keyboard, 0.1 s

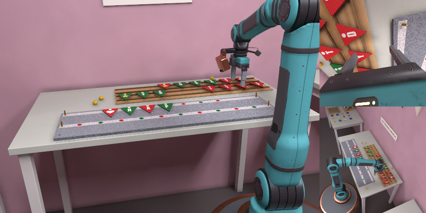R 369 431 1369, -1 100 0, 21 0 -98, 93. Camera 499, -1 38 93, 100 3 0

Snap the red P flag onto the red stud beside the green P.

> d22 w12
